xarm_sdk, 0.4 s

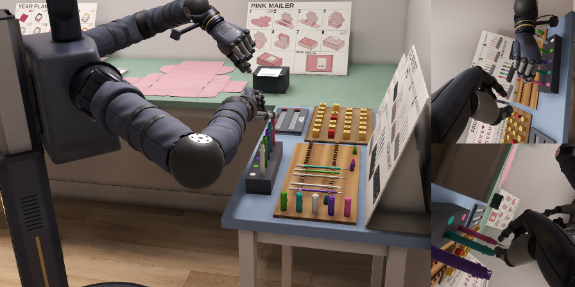R 500 -195 130, 94 8 -32, -8 100 1, 3, tips 15 34 124, 17 60 126, 6 44 66, -10 42 59, -22 41 53. L 490 -79 227, 43 -22 -87, 3 97 -23, 9, tips 15 -30 124, 15 -63 125, 6 -44 74, -10 -40 66, -21 -39 60. Base. Camera -205 -1308 615, 40 83 -39, 89 -45 -5
right.set_servo_cartesian([499.6, -195.0, 130.2, 177.5, 71.4, -177.8])
right.set_gripper_position(23)
right.move_thumb(15.3, 34.5, 124.1)
right.move_index(17.2, 59.8, 125.7)
right.move_middle(6.3, 44.4, 66.4)
right.move_ring(-9.7, 42.1, 58.6)
right.move_little(-22.0, 40.7, 53.4)
left.set_servo_cartesian([490.5, -79.3, 226.8, -165.0, 25.1, -175.4])
left.set_gripper_position(80)
left.move_thumb(14.8, -29.7, 124.5)
left.move_index(15.4, -63.3, 125.1)
left.move_middle(6.3, -44.1, 74.4)
left.move_ring(-9.8, -40.0, 65.9)
left.move_little(-21.4, -39.0, 59.8)
base.move(0.0, 0.0, 0.0)

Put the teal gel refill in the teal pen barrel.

right.set_servo_cartesian([501.2, -196.3, 153.2, 178.3, 59.0, -183.9])
right.set_gripper_position(30)
right.move_thumb(15.4, 33.9, 124.1)
right.move_index(16.2, 60.7, 125.7)
right.move_middle(6.3, 43.0, 72.0)
right.move_ring(-9.7, 40.3, 64.0)
right.move_little(-21.5, 39.9, 57.3)
left.set_servo_cartesian([490.5, -79.3, 226.9, -165.0, 25.1, -175.4])
left.move_thumb(14.8, -29.5, 124.3)
left.move_index(15.3, -63.8, 125.2)
left.move_middle(6.2, -44.0, 74.3)
left.move_ring(-9.9, -40.1, 65.3)
left.move_little(-20.9, -39.0, 59.0)
